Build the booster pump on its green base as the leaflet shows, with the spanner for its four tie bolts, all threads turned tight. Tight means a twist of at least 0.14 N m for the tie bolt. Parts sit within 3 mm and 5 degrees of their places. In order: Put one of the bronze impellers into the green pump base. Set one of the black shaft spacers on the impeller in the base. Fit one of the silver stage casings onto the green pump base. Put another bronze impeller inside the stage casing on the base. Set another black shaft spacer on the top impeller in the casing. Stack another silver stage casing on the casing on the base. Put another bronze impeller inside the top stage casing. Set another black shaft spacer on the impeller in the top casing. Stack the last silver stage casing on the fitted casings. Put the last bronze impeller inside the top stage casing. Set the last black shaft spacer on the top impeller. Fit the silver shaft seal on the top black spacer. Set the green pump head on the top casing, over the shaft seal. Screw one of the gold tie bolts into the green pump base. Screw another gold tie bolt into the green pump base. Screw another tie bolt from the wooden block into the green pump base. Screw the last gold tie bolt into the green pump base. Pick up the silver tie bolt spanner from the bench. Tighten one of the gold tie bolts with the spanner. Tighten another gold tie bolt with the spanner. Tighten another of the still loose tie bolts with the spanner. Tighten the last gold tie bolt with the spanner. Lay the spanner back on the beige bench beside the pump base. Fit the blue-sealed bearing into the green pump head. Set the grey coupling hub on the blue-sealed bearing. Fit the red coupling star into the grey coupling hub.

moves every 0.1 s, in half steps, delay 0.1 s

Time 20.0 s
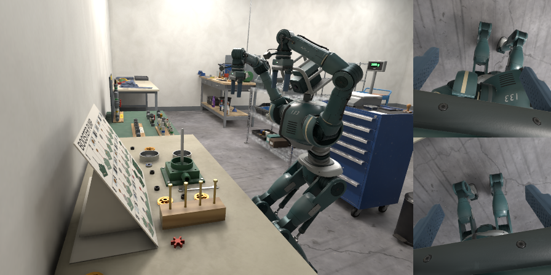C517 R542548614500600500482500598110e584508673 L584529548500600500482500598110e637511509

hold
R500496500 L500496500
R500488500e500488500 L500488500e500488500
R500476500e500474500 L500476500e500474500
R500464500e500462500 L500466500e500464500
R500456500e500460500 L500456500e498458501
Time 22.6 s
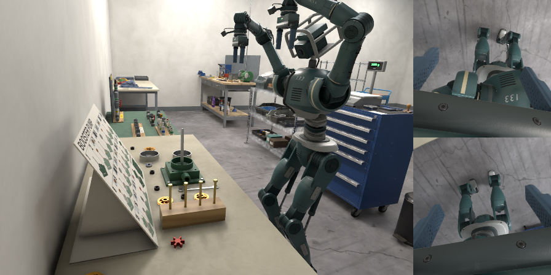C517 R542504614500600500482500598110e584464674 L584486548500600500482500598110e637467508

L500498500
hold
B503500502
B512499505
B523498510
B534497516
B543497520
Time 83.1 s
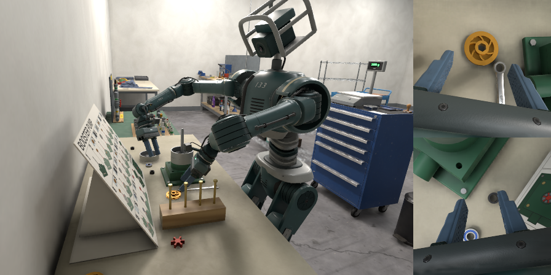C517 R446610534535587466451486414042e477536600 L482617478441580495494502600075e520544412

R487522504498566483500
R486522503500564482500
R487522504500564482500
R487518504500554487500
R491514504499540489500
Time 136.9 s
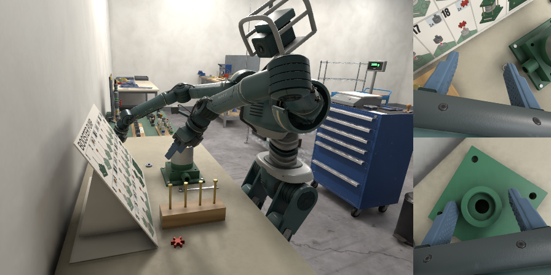C517 R380620570451587510520500598065e472543585 L476580462447581525544501590062e547507393

R500500500500500500460
R500500500500500500460
R500500500500500500490
R500496500500500500490
R502482499500500500490
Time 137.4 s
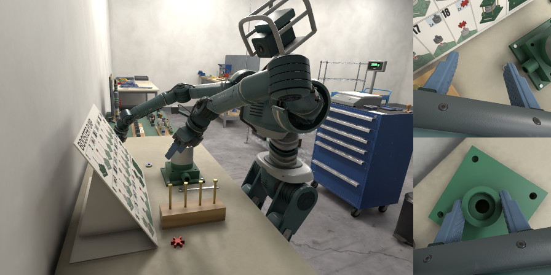C517 R380620570451587510519500598046e472543585 L476580462447581525544501590062e547507393

R504460498
R516430492
R539412485500502500500
R559412480500504500500e521422556
R571416476501506502500e524430553
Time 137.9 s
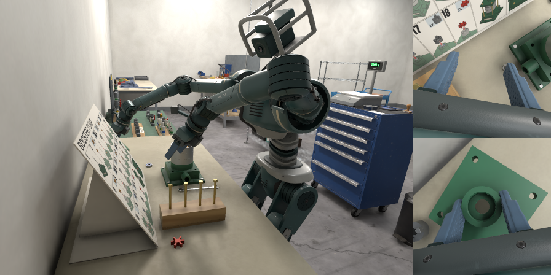C517 R386607568452587511520499598046e474533592 L476580462447581525544501590062e547507393

R578420473498506501500e526440548
R579420470498504501500
R578420473500504500500
R578418473500506500500
R577418471500506500500
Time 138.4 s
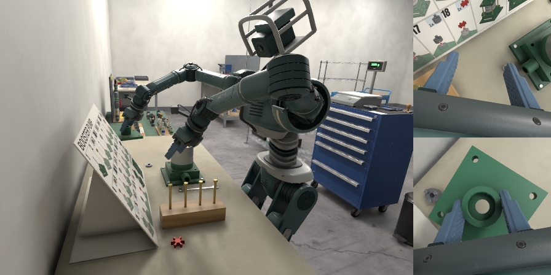C517 R407587561452587513525500597046e481518605 L476580462447581525544501590062e547507393

R577418471501504502500
R577420471501504502500
R577422471498506501500
R581426469498506501500e518464505
R583432465500506500500e513460496
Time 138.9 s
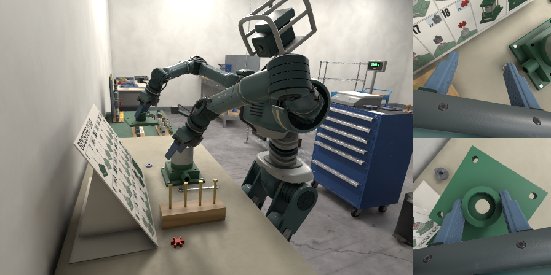C517 R427567553453587514530501595046e487509610 L476580462447581525544501590062e547507393

R589442458500508500500e508460485
R592456452500508500500e501464475
R596474446501508502500e495464462
R597488443501508502500e489462450
R595500440500510500500e485464438
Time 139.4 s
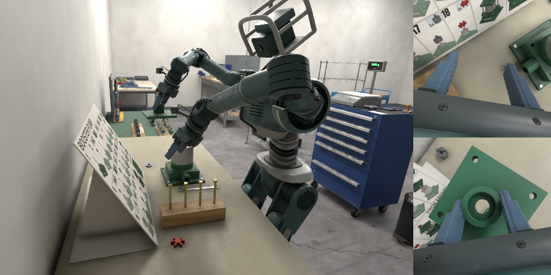C517 R451556541454587518537500593046e488499606 L476580462447581525544501590062e547507393

R591510440500510500500e482468427
R587514441500510500500e482470419
R581514447500508500500e485474420
R562510458500506500500e490482436
R540506473500504500500e496488455
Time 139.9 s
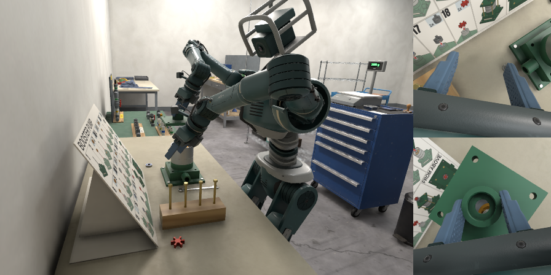C517 R474559527455587522545500590046e484491587 L476580462447581525544501590062e547507393

R520502486e497494477
Re500498491
hold
hold
R502508499
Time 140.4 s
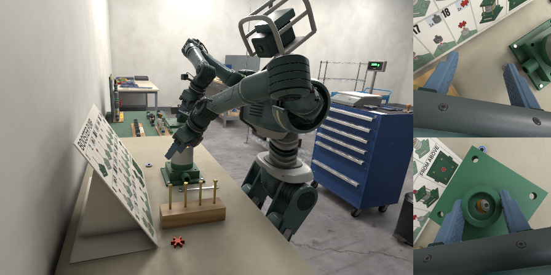C517 R477560525456587523546500589046e484490581 L476580462447581525544501590062e547507393

R502518499
R502522499
R502520499
R503522501
R501528502
